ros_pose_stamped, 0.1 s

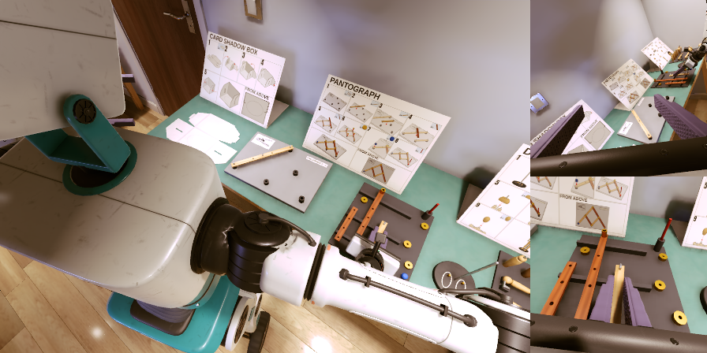R 343 -519 47, 78 -25 -57, -30 -95 0, 17. L 356 250 393, 49 -85 -19, -85 -42 -32, 128. Base. Camera -57 -305 835, 52 22 -82, 32 -95 -4
right_pose: {position: {x: 0.3431, y: -0.5190, z: 0.0475}, orientation: {x: 0.877, y: -0.135, z: 0.456, w: 0.071}}
right_gripper: {position: 0.0168}
left_pose: {position: {x: 0.3555, y: 0.2504, z: 0.3925}, orientation: {x: 0.595, y: -0.489, z: 0.597, w: 0.224}}
left_gripper: {position: 0.1280}
base: {forward: 0.0000, left: 0.0000, turn_left: 0.000}

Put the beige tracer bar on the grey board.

right_pose: {position: {x: 0.3455, y: -0.5127, z: 0.0698}, orientation: {x: 0.877, y: -0.137, z: 0.456, w: 0.071}}
right_gripper: {position: 0.0000}
left_pose: {position: {x: 0.3552, y: 0.2506, z: 0.3926}, orientation: {x: 0.596, y: -0.488, z: 0.597, w: 0.223}}
